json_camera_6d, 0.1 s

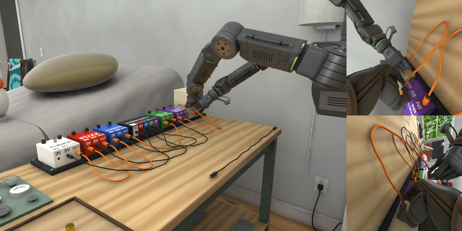R 128 -8 1377, -48 68 56, -61 20 -77, 3, tips 15 28 90, 15 50 91, 6 37 58, -8 34 53, -18 34 46. L 72 -40 1271, -51 65 57, -61 20 -77, 0, tips 15 -31 91, 16 -46 92, 5 -36 56, -8 -34 50, -18 -34 46. Base. Camera 1135, -1 -97 -25
{"right": {"position": [0.128, -0.008, 1.377], "rotation": [0.629, 0.710, -0.316, -0.610, 0.199, -0.767], "gripper": 0.003, "thumb": [0.015, 0.028, 0.090], "index": [0.015, 0.050, 0.091], "middle": [0.006, 0.037, 0.058], "ring": [-0.008, 0.034, 0.053], "little": [-0.018, 0.034, 0.046]}, "left": {"position": [0.072, -0.040, 1.271], "rotation": [0.610, 0.736, -0.293, -0.609, 0.199, -0.768], "gripper": 0.000, "thumb": [0.015, -0.031, 0.091], "index": [0.016, -0.046, 0.092], "middle": [0.005, -0.036, 0.056], "ring": [-0.008, -0.034, 0.050], "little": [-0.018, -0.034, 0.046]}, "base": [0.000, 0.000, 0.000]}

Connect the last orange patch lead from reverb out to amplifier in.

{"right": {"position": [0.132, -0.024, 1.370], "rotation": [0.624, 0.718, -0.310, -0.610, 0.199, -0.767], "gripper": 0.007, "thumb": [0.015, 0.026, 0.090], "index": [0.015, 0.053, 0.091], "middle": [0.005, 0.037, 0.062], "ring": [-0.008, 0.034, 0.054], "little": [-0.017, 0.033, 0.049]}, "left": {"position": [0.080, -0.040, 1.274], "rotation": [0.611, 0.735, -0.293, -0.607, 0.198, -0.769], "gripper": 0.000, "thumb": [0.015, -0.034, 0.089], "index": [0.016, -0.043, 0.090], "middle": [0.005, -0.037, 0.056], "ring": [-0.008, -0.035, 0.050], "little": [-0.017, -0.034, 0.046]}, "base": [0.000, 0.000, 0.000]}
